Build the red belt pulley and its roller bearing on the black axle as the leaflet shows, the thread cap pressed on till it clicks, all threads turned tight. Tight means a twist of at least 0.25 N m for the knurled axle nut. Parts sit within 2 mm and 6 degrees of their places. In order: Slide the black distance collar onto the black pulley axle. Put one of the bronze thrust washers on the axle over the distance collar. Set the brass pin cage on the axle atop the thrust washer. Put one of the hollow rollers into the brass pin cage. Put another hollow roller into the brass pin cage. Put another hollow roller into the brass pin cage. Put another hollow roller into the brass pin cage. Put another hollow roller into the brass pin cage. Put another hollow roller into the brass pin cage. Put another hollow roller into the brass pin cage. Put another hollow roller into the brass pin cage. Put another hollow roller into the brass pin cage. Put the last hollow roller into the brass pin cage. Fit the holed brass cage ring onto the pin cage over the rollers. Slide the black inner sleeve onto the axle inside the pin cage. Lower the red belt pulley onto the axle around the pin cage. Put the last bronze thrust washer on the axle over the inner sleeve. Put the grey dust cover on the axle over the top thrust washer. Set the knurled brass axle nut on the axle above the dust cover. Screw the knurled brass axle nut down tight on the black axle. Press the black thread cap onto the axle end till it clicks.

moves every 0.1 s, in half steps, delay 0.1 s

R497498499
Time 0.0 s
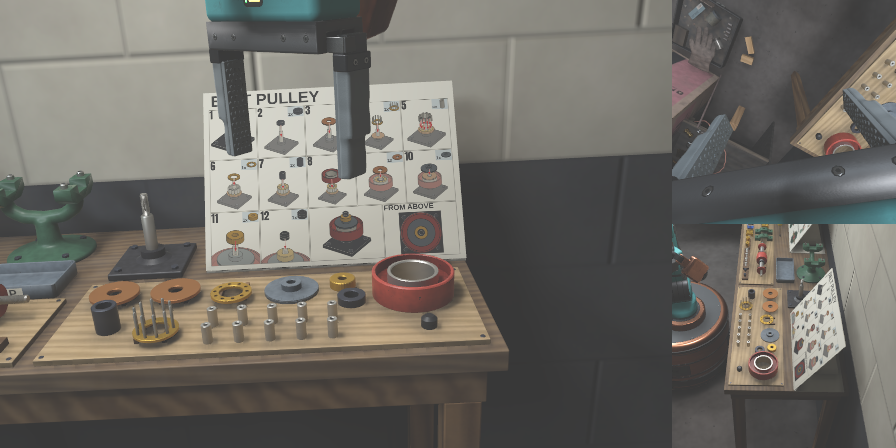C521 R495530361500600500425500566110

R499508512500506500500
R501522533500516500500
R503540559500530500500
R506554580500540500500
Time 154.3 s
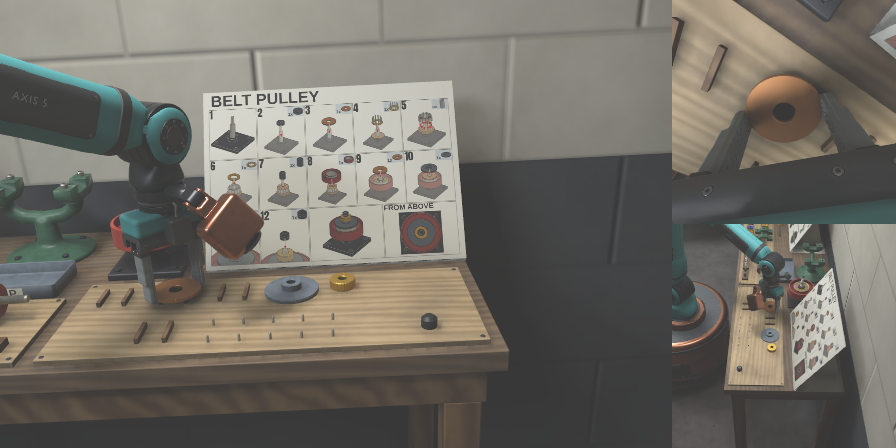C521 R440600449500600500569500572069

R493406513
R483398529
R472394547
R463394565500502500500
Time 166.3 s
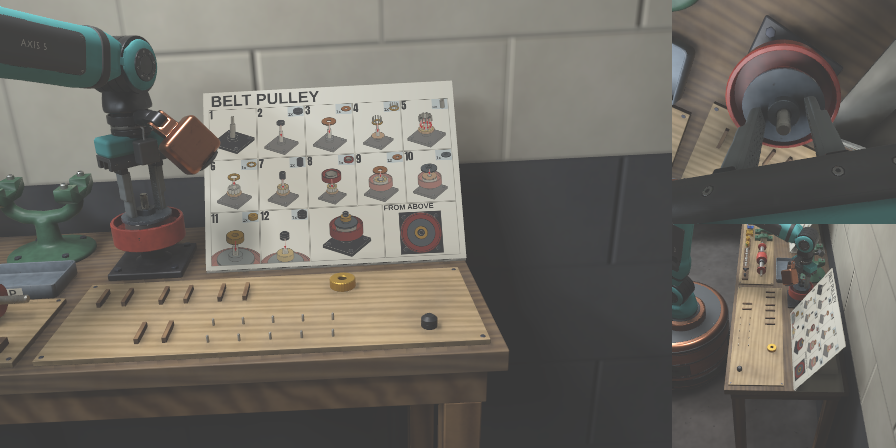C521 R422581484500600500571500571041

R510424493500498500500
R525420487500494500500
R557440476500484500500
R589464464500476500514
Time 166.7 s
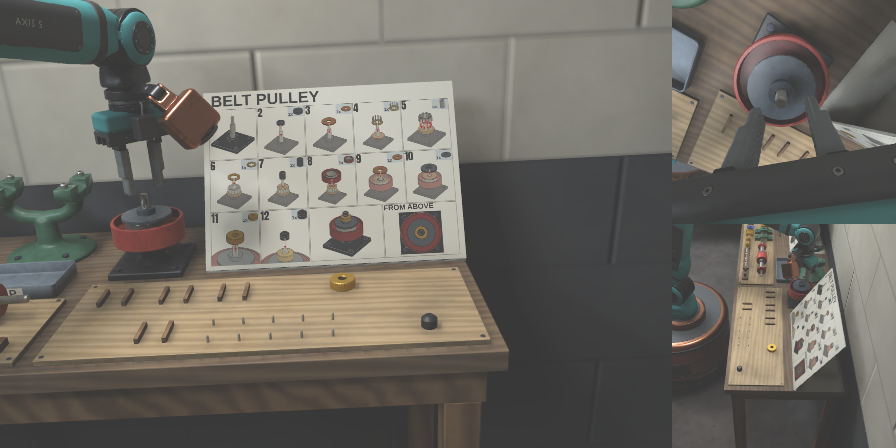C521 R424570483500600500569500572041

R615490453500470500500
R628506447500466500500
R630520446500466500500
R630526446502466499500
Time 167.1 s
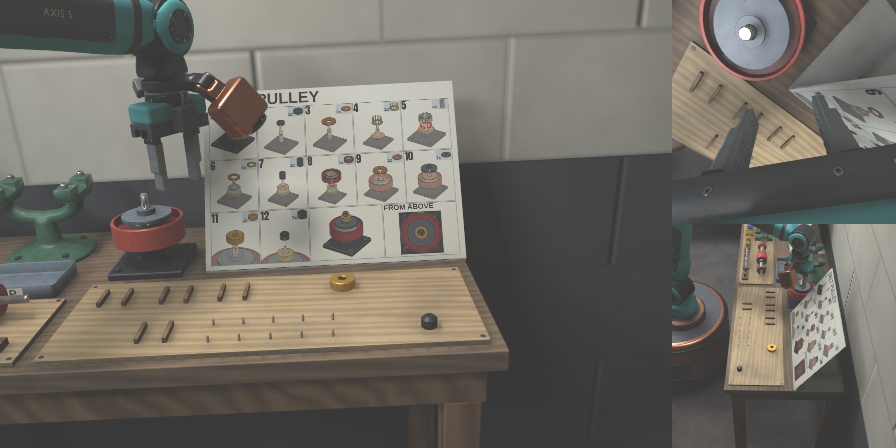C521 R445569475500600500554500584055

R628532447502466499500
R628532447502466499500
R628534447499466498500
R629534449499466498500
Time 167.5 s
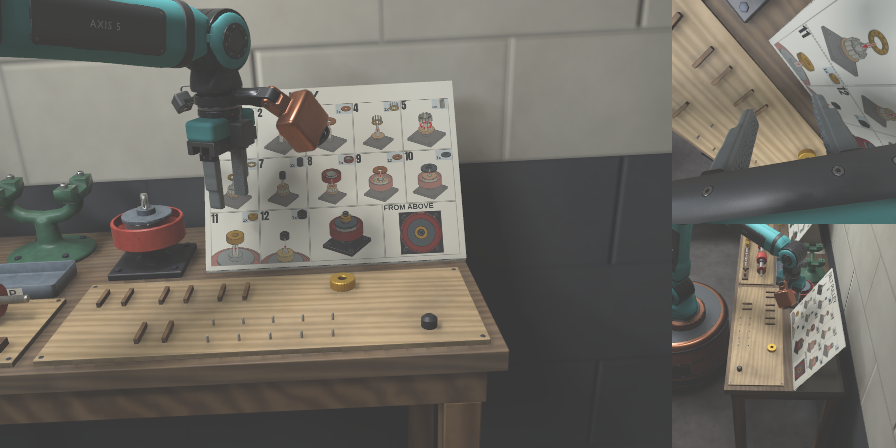C521 R463574468499600501539500592055

R629534449499466498500
R628534447501464497500
R628536447501466497500
R622542450501466497500
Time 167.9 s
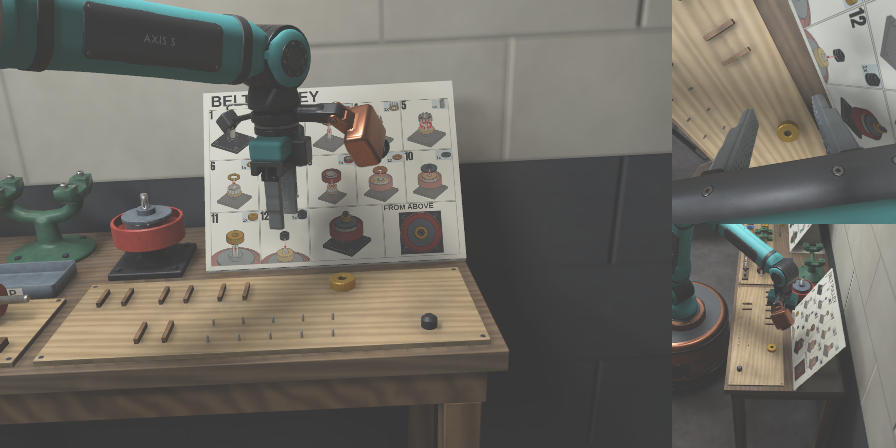C521 R486581458500600500518500598055

R602552458499472498500
R576564469500480500500
R544570480500488500500
R520566490
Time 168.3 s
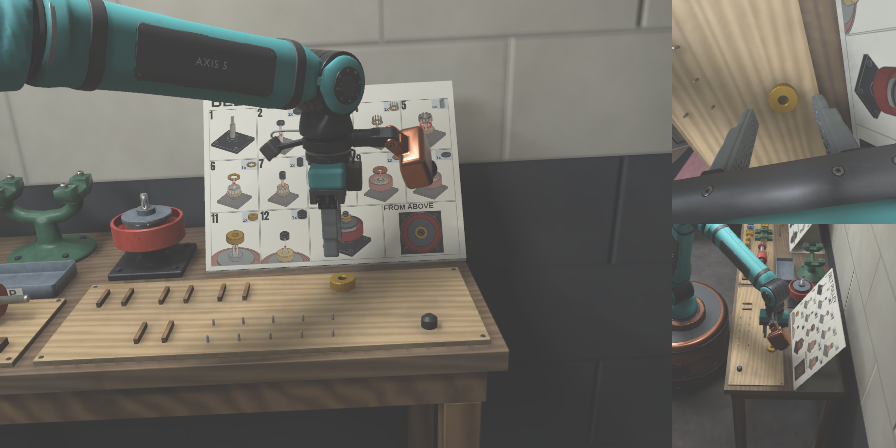C521 R500589453499600500505500600055

R505544497
R499522498
hold
hold
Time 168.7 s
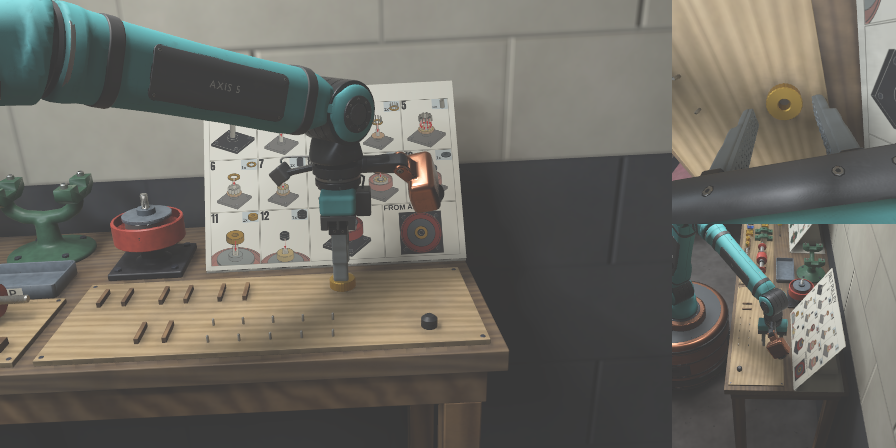C521 R501596452499600500504500600055

hold
hold
hold
R498496501
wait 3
R497510499
R497522499
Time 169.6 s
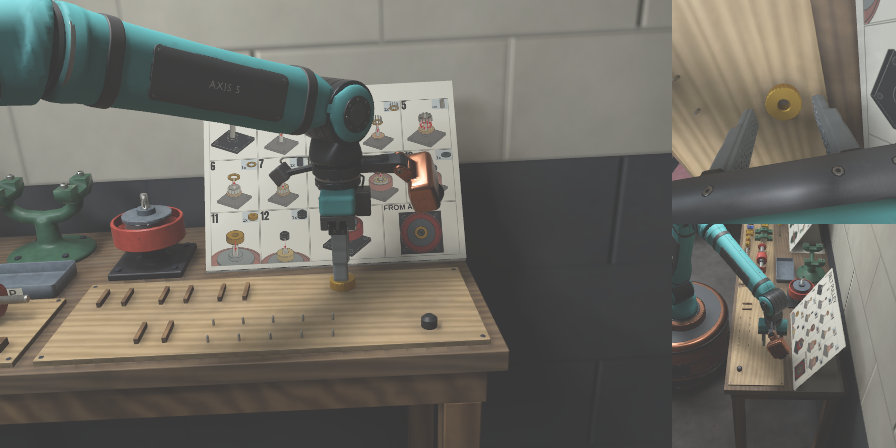C521 R501596452499600500504500600055

R497532499
R497532499
R499522498
hold
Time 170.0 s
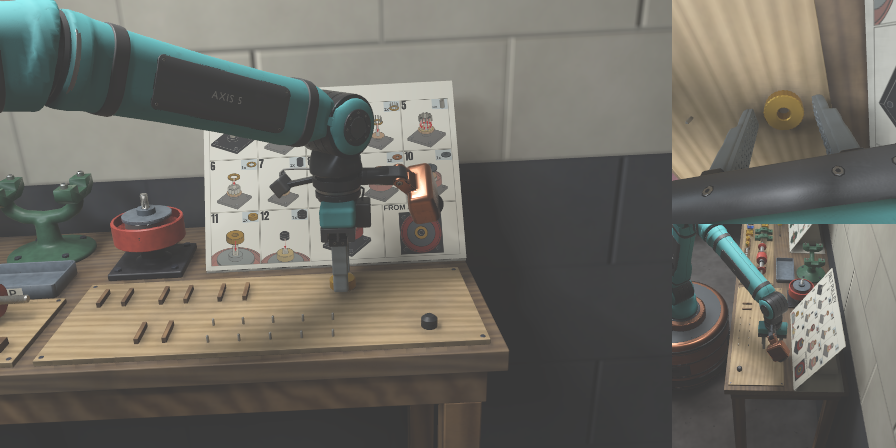C521 R501602452499600500504500600055

hold
hold
R497498499499500498460
R497498499499500498460
R497498499500500500460
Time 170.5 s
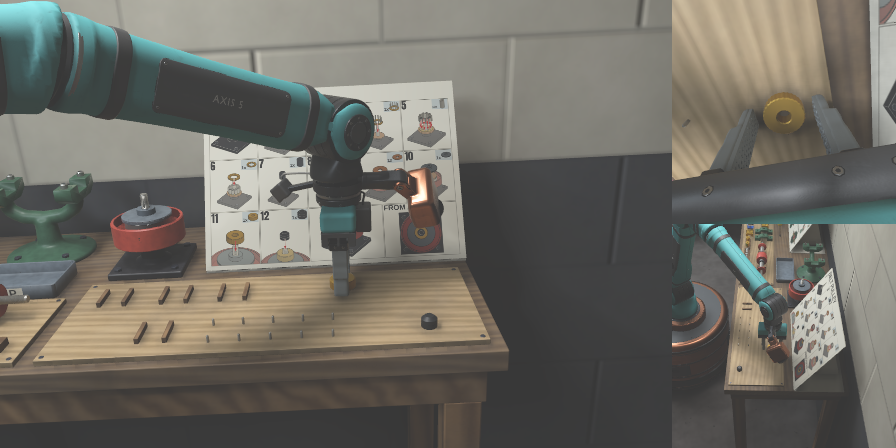C521 R501602452500600500504500600053

R497496499500500500463
R499492498
R499470498
R498444501
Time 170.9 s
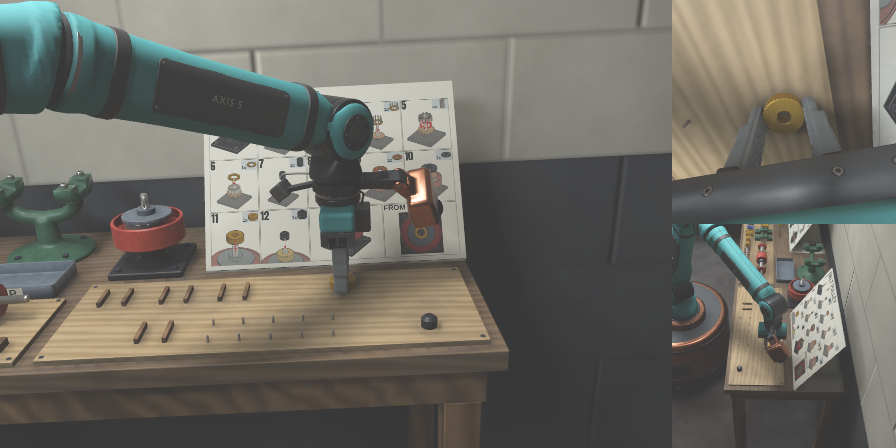C521 R501602452500600500504500600036

R492418502
R481406507
R451414518
R419426530
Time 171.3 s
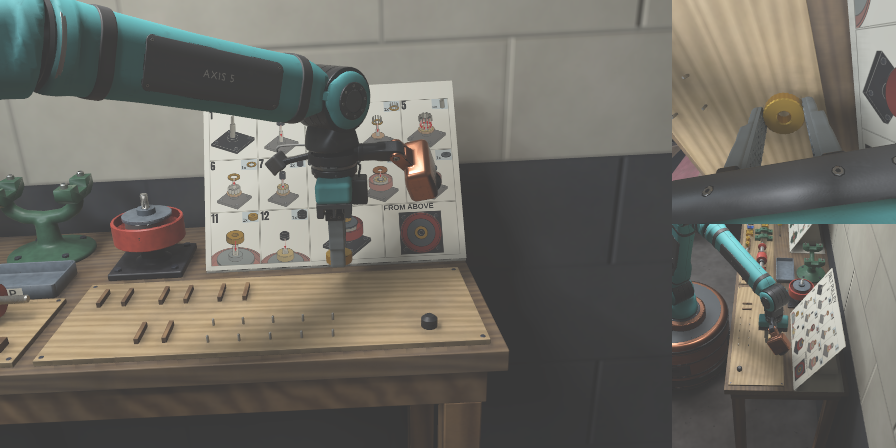C521 R500590453500600500504500600036

R389444542
R374452548
R368458548
R366462549
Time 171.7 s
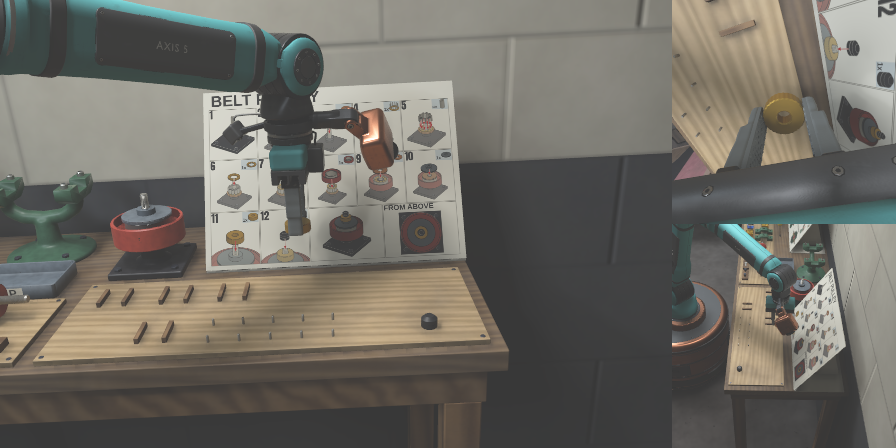C521 R483581460501600500504500600036

R366462549
R364462550
R364460550
R366460549501498502500
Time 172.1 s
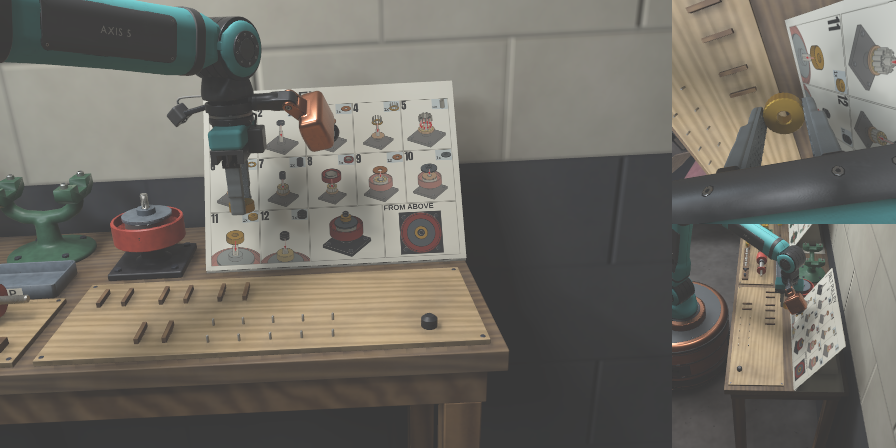C521 R459574469501600500504500600036

R366464549
R366468549
R364478550
R370488549
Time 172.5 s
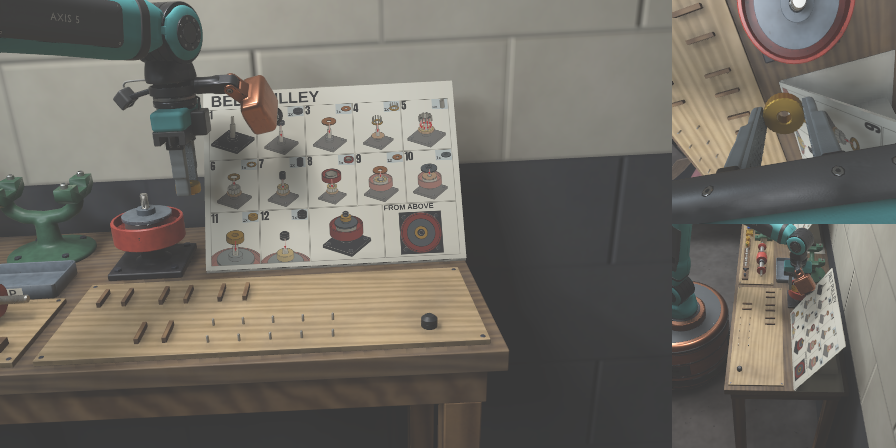C521 R437569478500600500503500600036

R393502540
R422514528
R456514515
hold
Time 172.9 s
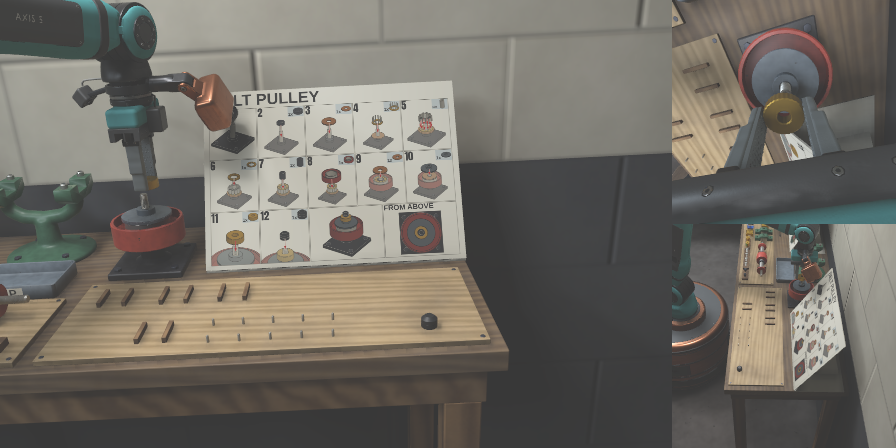C521 R423570483500600500503500600036

hold
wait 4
R502498495
hold
hold
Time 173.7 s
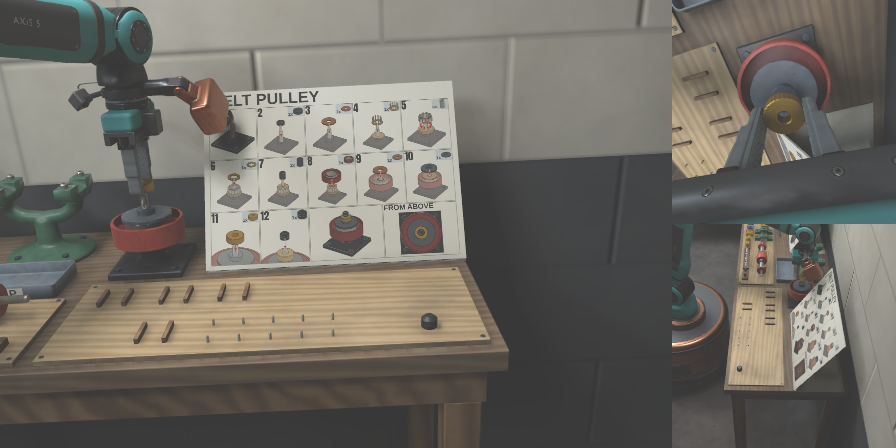C521 R422571484500600500503500600036

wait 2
R501498497
R499502498
R499506498
R499512498
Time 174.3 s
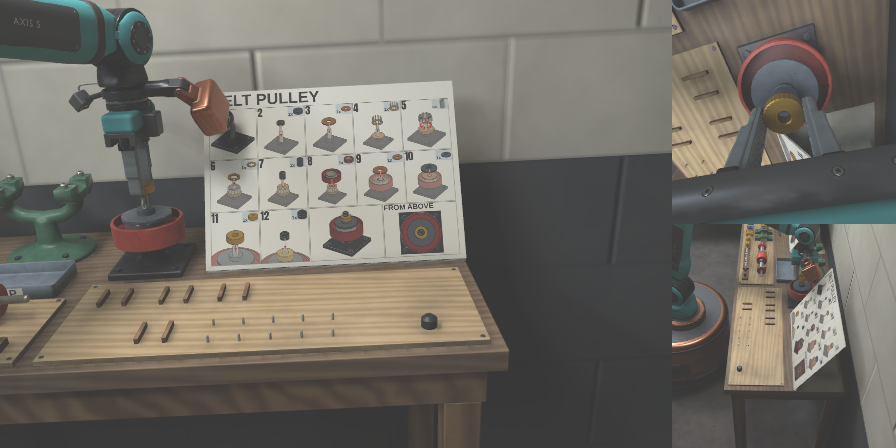C521 R422572484500600500503500600036

R501514497
R501518497
R501518497
R501518497
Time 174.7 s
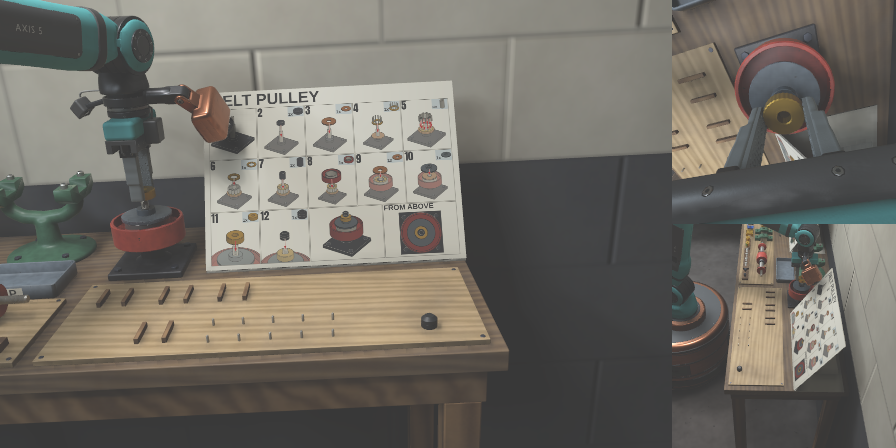C521 R422575484500600500503500600036

R501512497
hold
hold
R500500496500536500500
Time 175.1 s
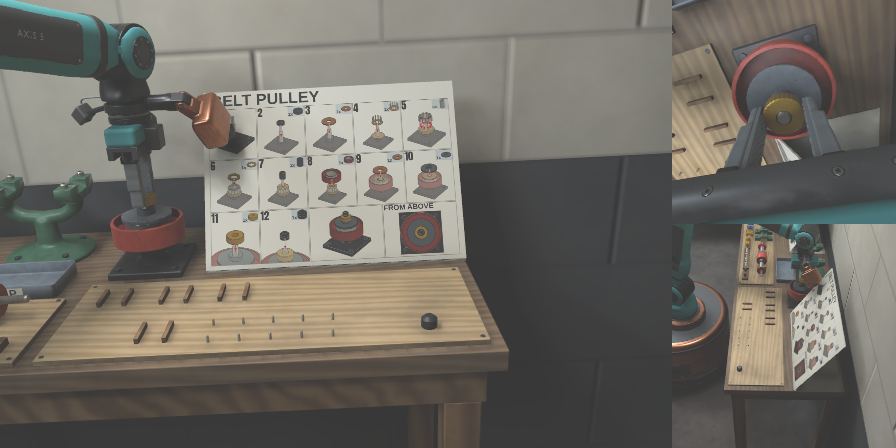C521 R422577484500600500503500600036

R500500496500574500500
R500500496500606500500
R500500496500616500500
R500500496500618500500
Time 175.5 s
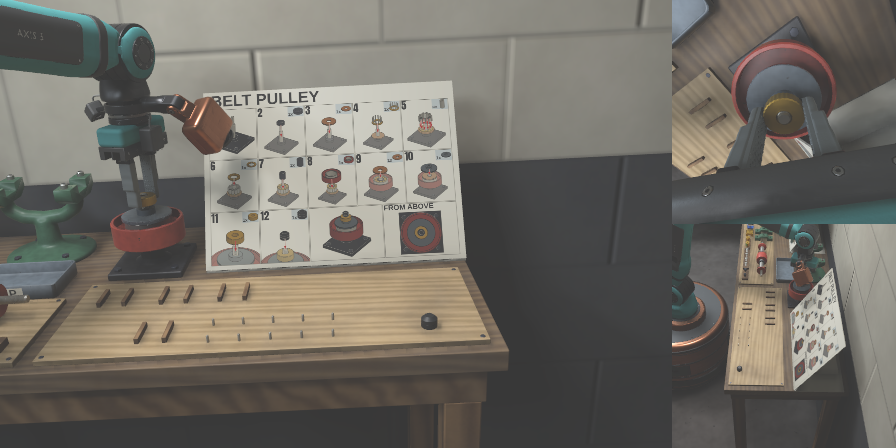C521 R422577484500600500541500591036

R500500496500618500500
R500500496500618500500
R500500496500618500500
R500500496500618500500
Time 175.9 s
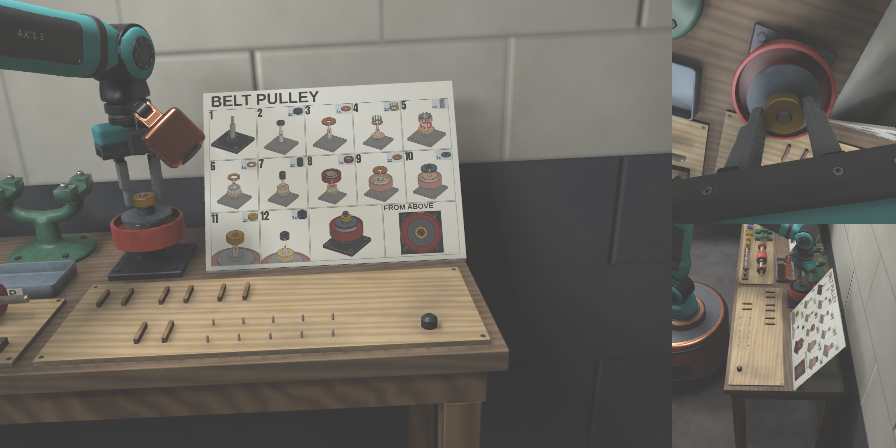C521 R422577484500600500592500540036

R500500496500612500500
R500498496500582500500
R500500496500546500510
R500500496500518500509
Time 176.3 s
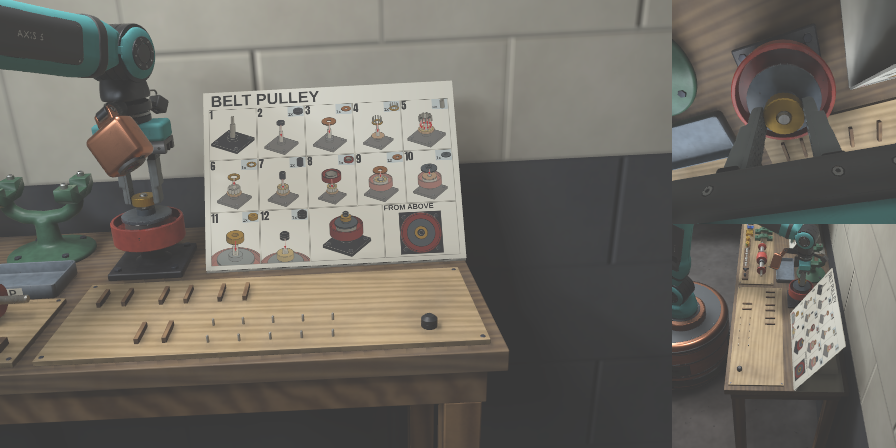C521 R422577484500600500599500490042

hold
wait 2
R501498497
R501500497500492500500
R501500497500454500500
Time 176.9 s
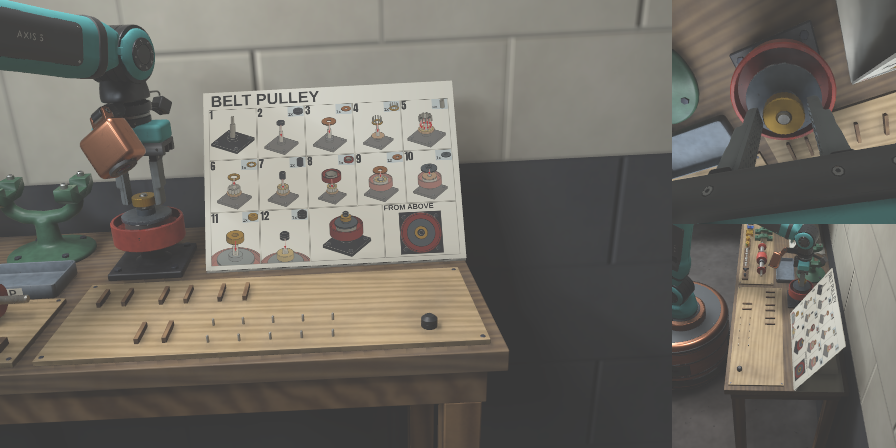C521 R422577484500600500599500488045

R501500497500408500500
R501498497500372500500
R501496497500358500500
R501496497500354500500
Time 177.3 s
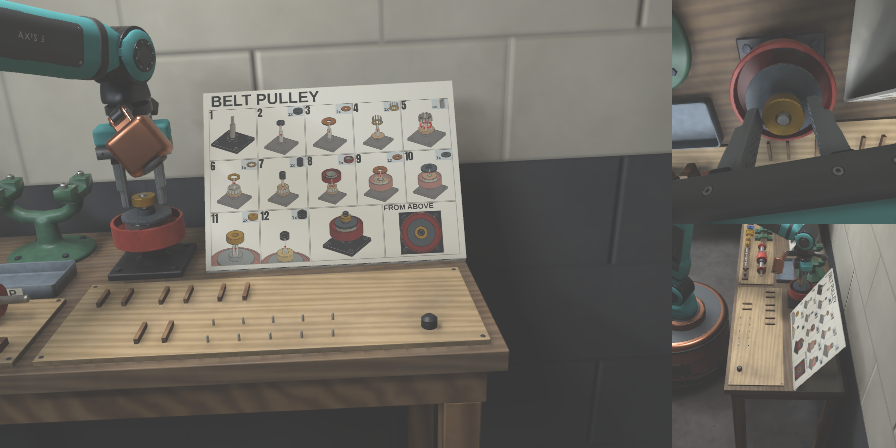C521 R422578484500600500596500526045

R501496497502354499500
R500498496502352499500
R498498496502360499500
R498498496502398499500
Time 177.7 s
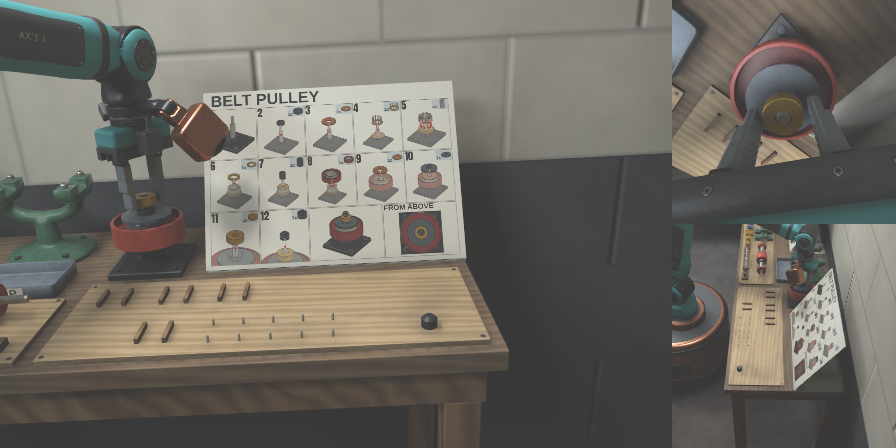C521 R422578484500600500536500593045

R499496498500450500460
R501496497500518500460
R501496497500570500460
R500496496502604499490
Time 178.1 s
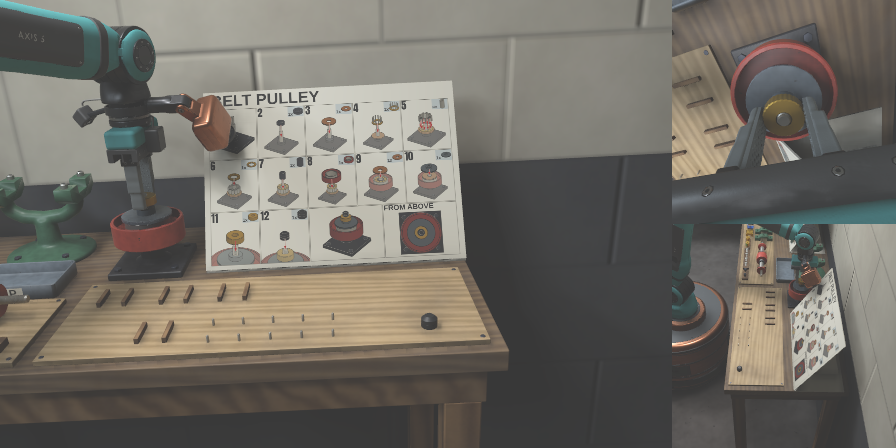C521 R422578484500600500507500600037

R500496496500616500490
R500496496500620500490
R500496496500620500500
R500496496500618500500
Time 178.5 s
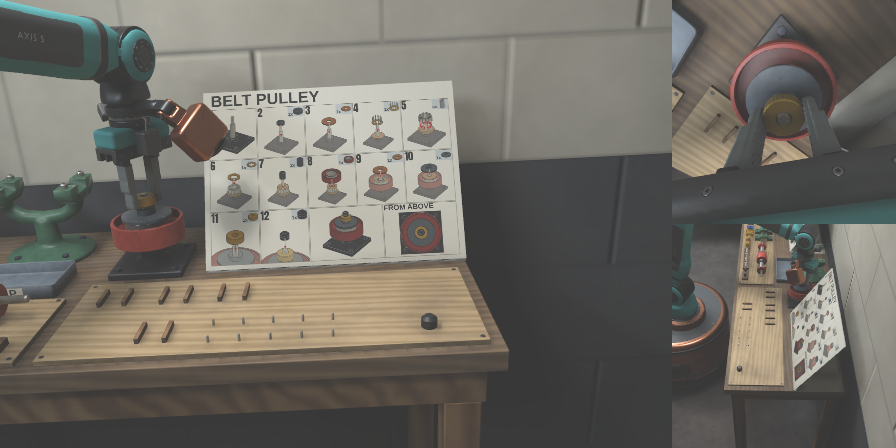C521 R422578484500600500568500573037

R500496496500618500500
R500496496500618500500
R500496496500614500500
R501496497500582500500
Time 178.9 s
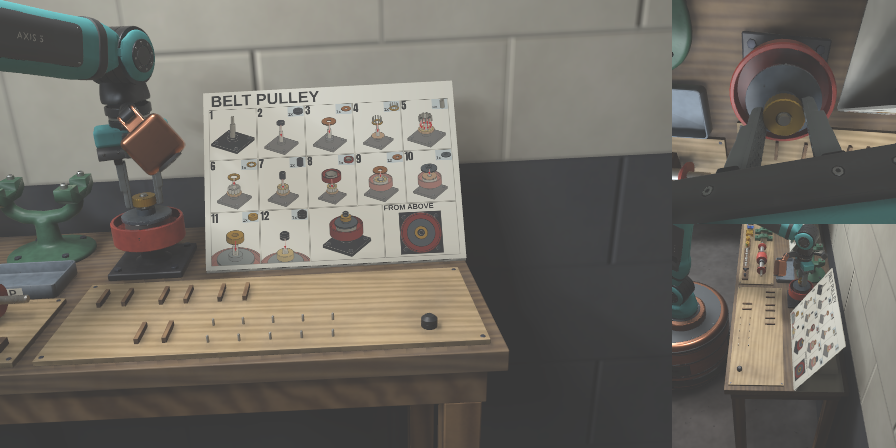C521 R422578484500600500597499524037

R501496497500540500510
R501496497500472500509
R501496497500414500500
R501498497500374500500
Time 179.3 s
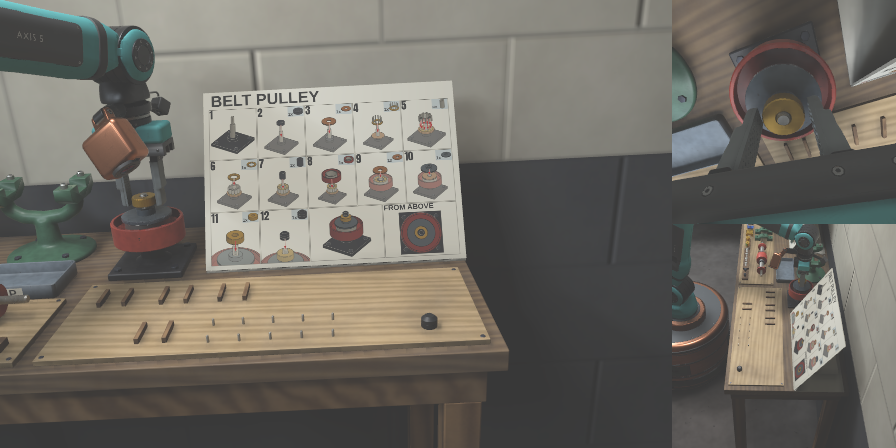C521 R422578484501600500600499493046

R501498497500358500500
R501498497500354500500
R501496497500352500500
R499496498500352500500
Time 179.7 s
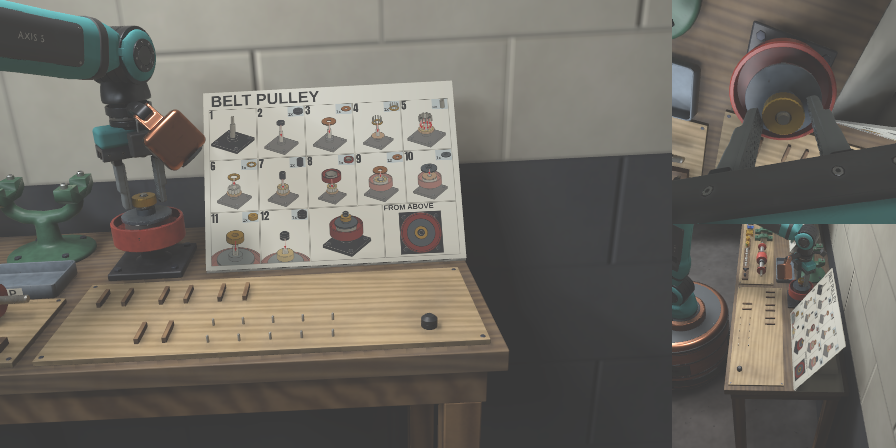C521 R422578484500600500578500562046

R498496496500360500500
R498498496502400499500
R500498496502450499460
R501498497502518499460
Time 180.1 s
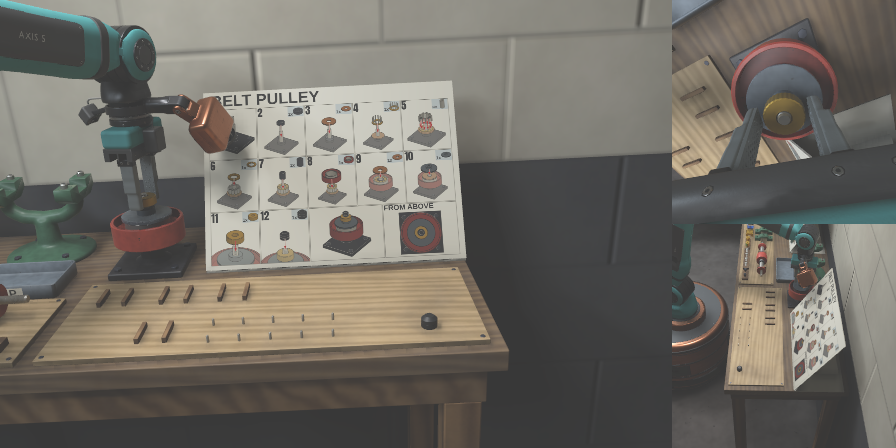C521 R422578484500600499511501599046

R501496497500568500460
R500496496500602500490
R500496496500616500490
R500496496500620500490
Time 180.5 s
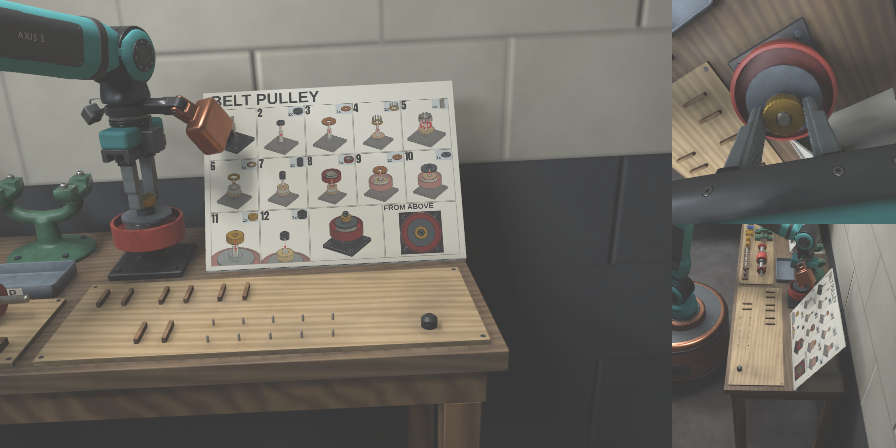C521 R422578484500600500532500595037

R500496496500620500500
R500496496500618500500
R500496496500618500500
R500496496500618500500
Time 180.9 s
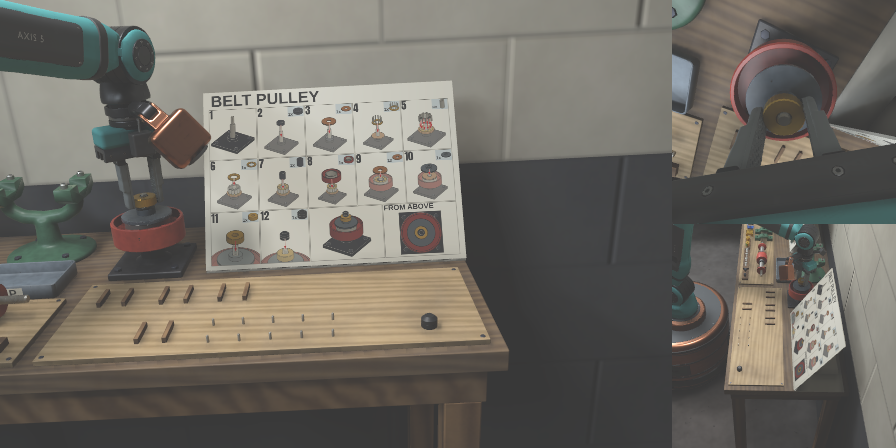C521 R422578484500600500584500554037

R500496496500612500500
R501496497500582500500
hold
R501496497500518500500
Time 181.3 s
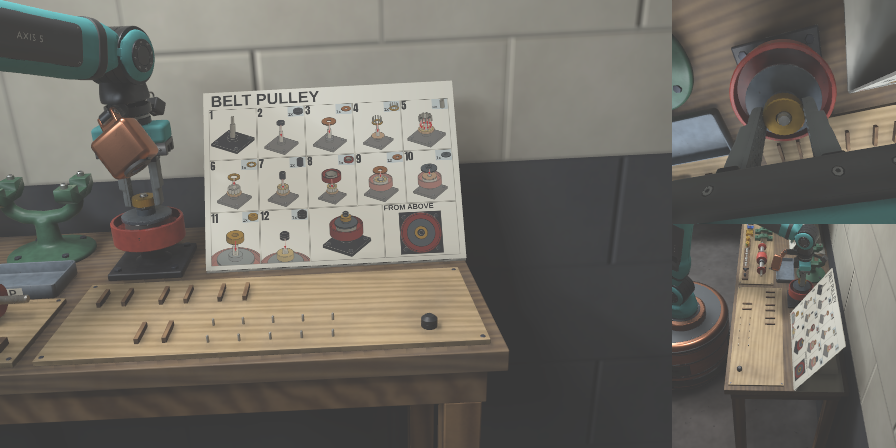C521 R422578484501600500600499496037

hold
hold
hold
R501496497500454500510
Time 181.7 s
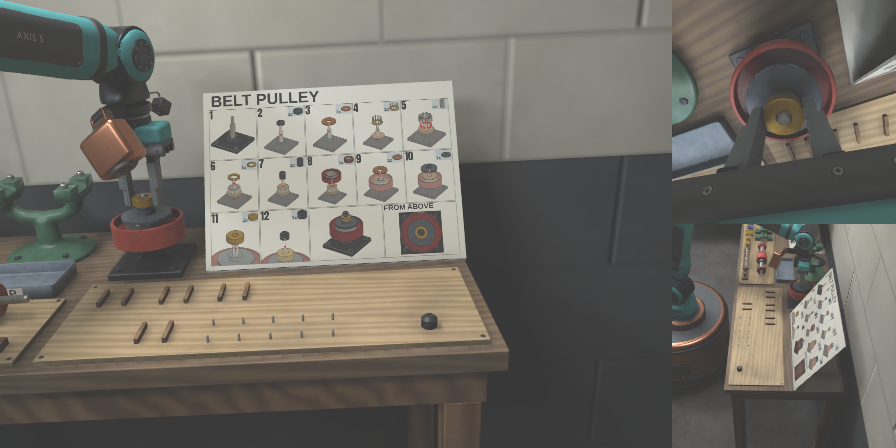C521 R422578484501600500599499488037

R501496497500408500509
R501496497500368500500
R501498497500356500500
R501498497500354500500
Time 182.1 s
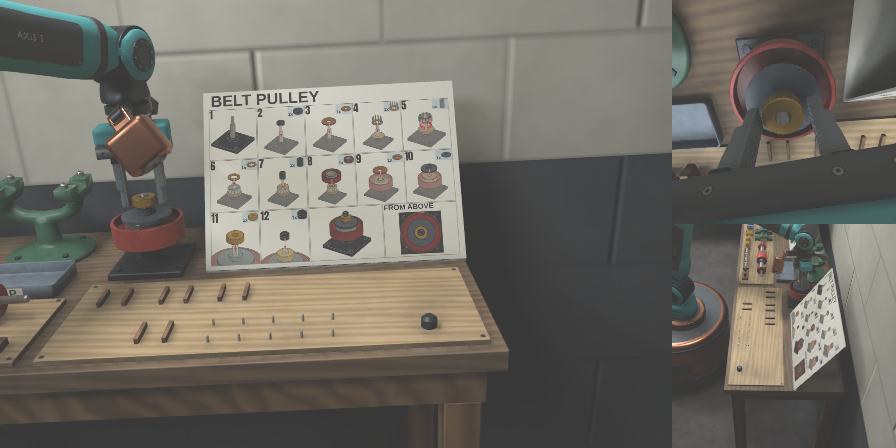C521 R422578484500600500593500536046

R500498496500354500500
R498498496500354500500
R498496496502360499500
R499496498502398499500
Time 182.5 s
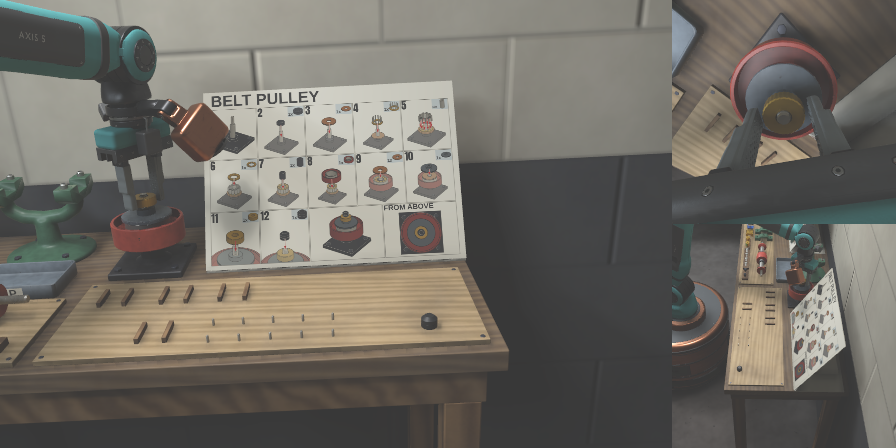C521 R422578484500600500546500589046

R501496497502450499460
R501498497500518500460
R501498497500570500460
R500498496500602500490
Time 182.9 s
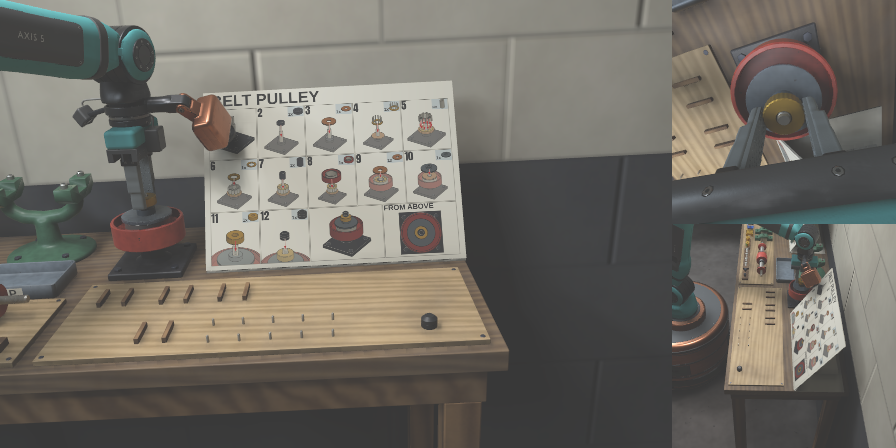C521 R422578484500600500507500600037

R500498496500614500490
R500498496500618500490
R500498496500620500500
R500498496500620500500
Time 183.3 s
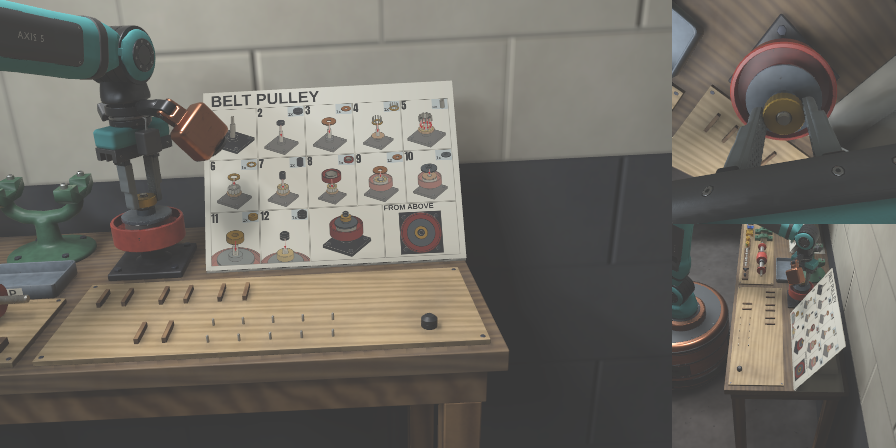C521 R422578484500600500561500579037

R501498497500620500500
R501498497500618500500
R501498497500612500500
R501496497500582500500
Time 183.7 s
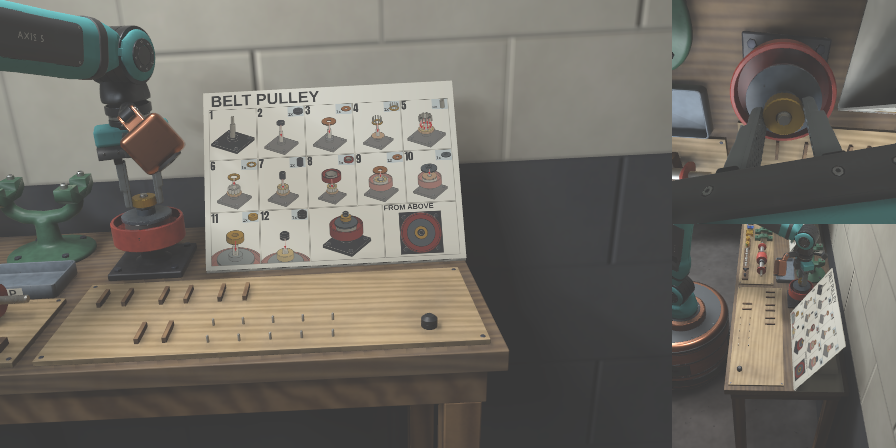C521 R422578484500600500597500524037

R501496497500538500510
R501496497500470500508
R501496497500412500500
R501498497500372500500
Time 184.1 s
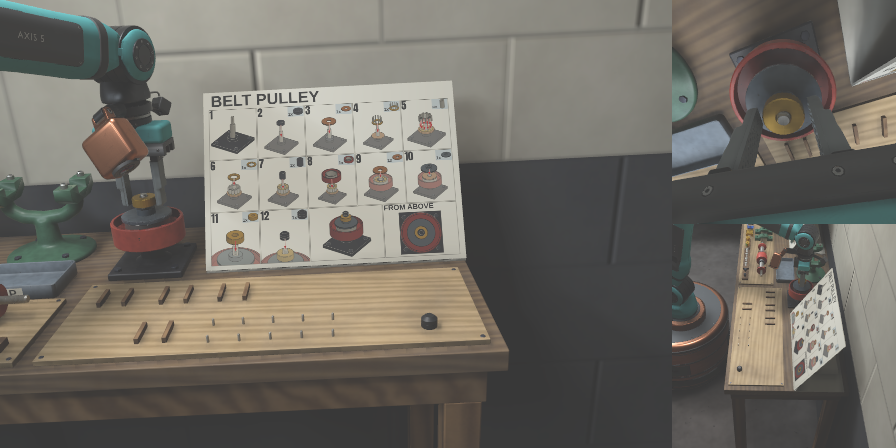C521 R422578484500600500600500493045

R500498496500356500500
R500498496500354500500
R500498496502354499500
R499498498502354499500
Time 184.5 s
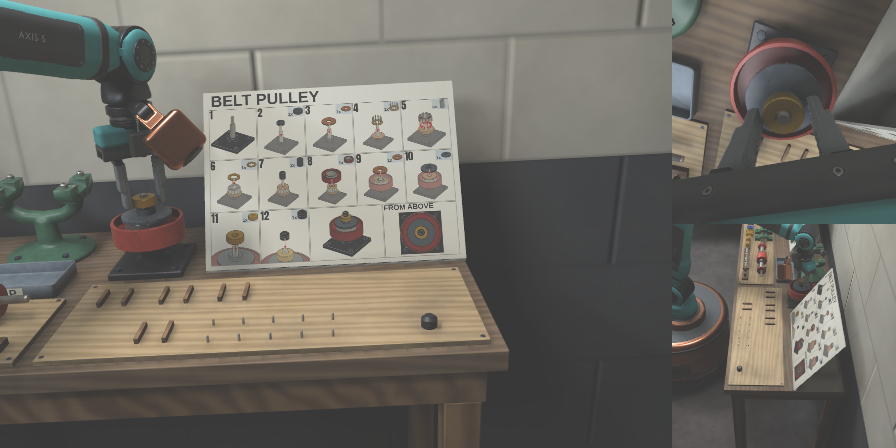C521 R422578484500600500571500570045

R499498498502360499500
R499496498500398500500
R501496497500450500460
R501496497500518500460
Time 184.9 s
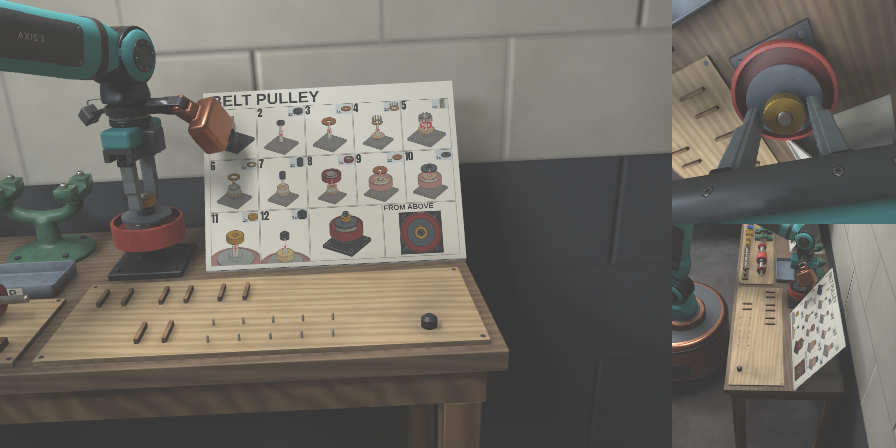C521 R422578484500600500511500599045

R501496497502570499462
R500496496502602499500
R500496496502616499500
R500496496500618500500
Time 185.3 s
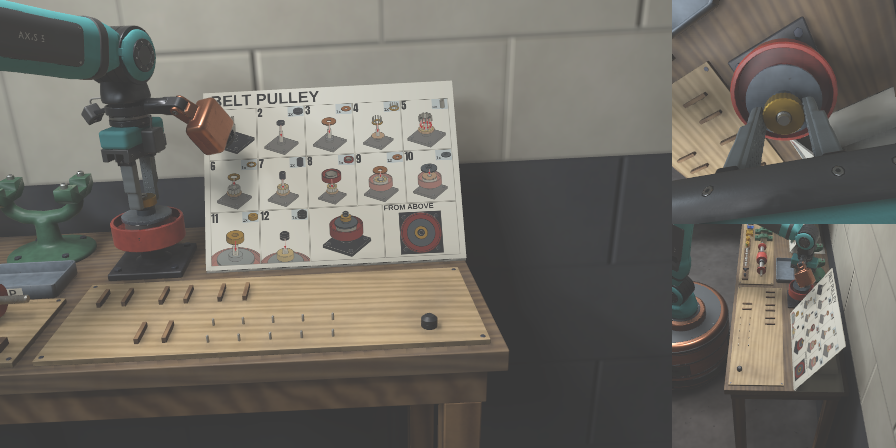C521 R422578484500600500540500591037

R500496496500618500500
R500496496500618500500
R501496497500618500500
R501496497500618500500
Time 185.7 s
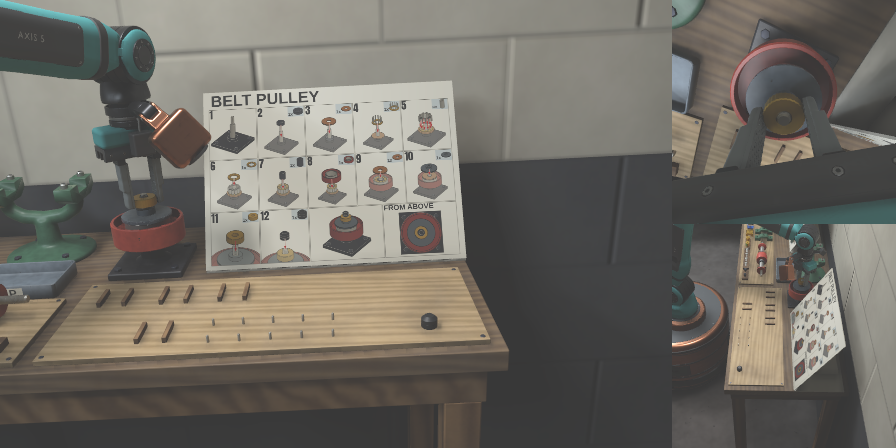C521 R422578484500600500588500547037

R501496497500612500500
R501496497500582500500
R501496497500538500510
R501496497500470500508
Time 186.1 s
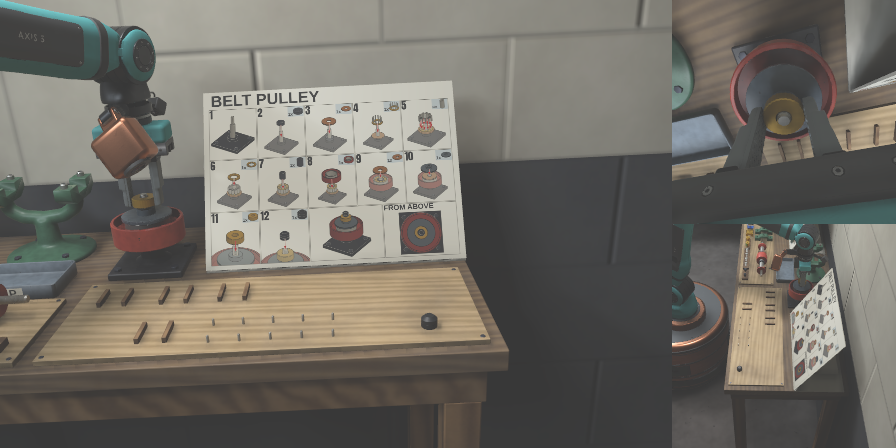C521 R422578484500600500600500495037

R501496497500412500500
R501498497500372500500
R501498497500356500500
R500498496502354499500
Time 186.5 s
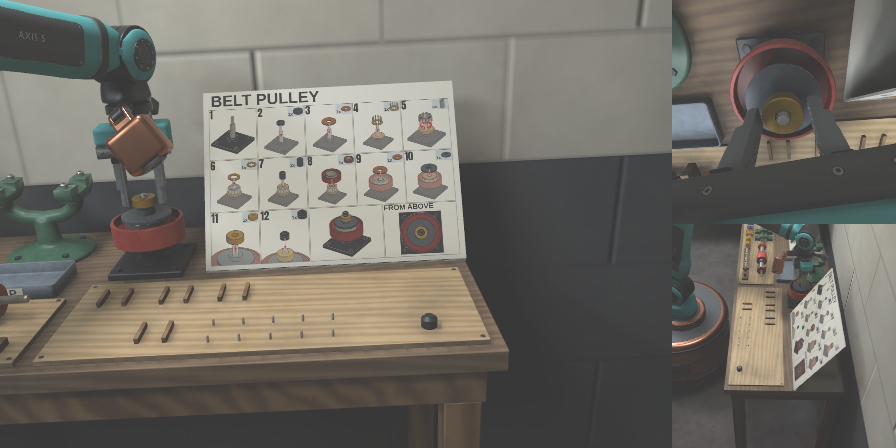C521 R422578484500600500597500526045

R500498496502352499500
R498496496502354499500
R499496498502360499500
R499496498500400500500
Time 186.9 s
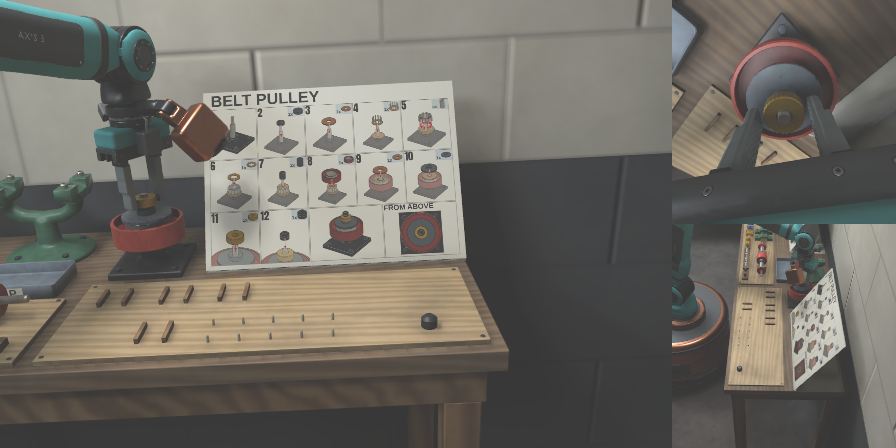C521 R422578484500600500546500589045

R501498497500450500460
R501498497500518500460
R500498496502568499463
R500498496502602499500
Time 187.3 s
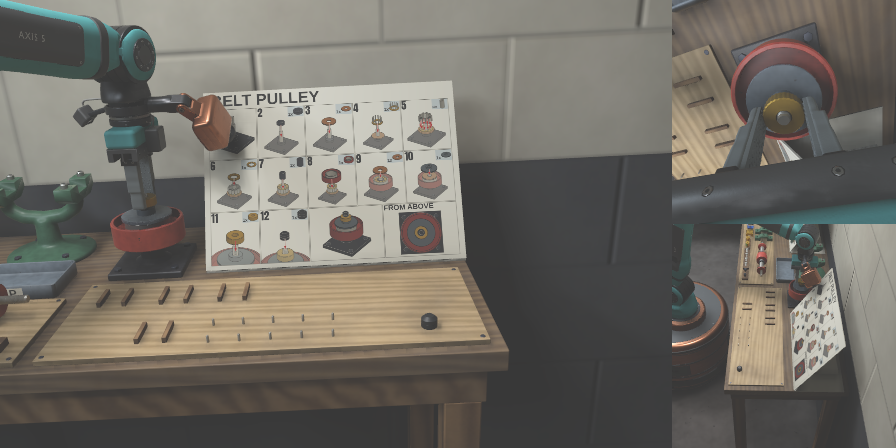C521 R422578484500600500507500600037

R500498496500616500500
R500498496500620500500
R500498496500620500500
R500498496500620500500
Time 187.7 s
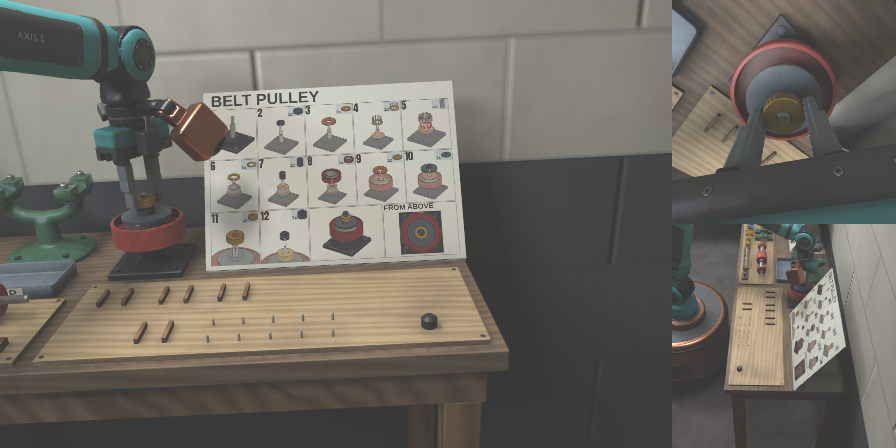C521 R422578484500600500561500579037

R501498497500620500500
R501498497500618500500
R501496497500612500500
R501496497500582500500
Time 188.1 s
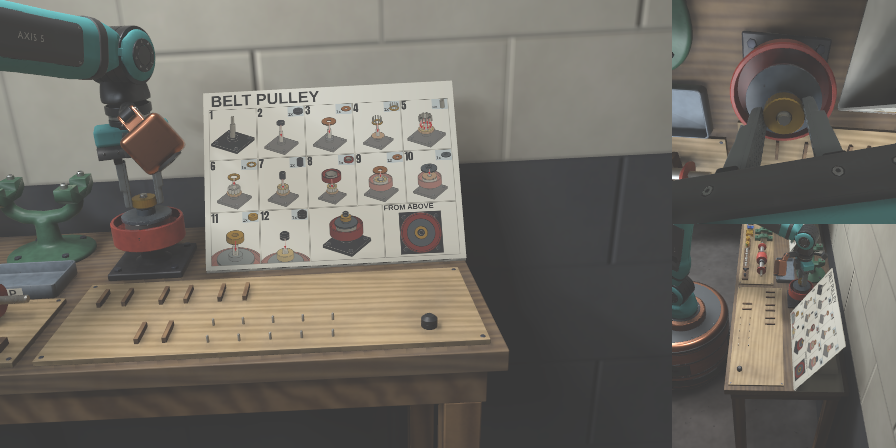C521 R422578484500600500599500516037

hold
hold
hold
hold
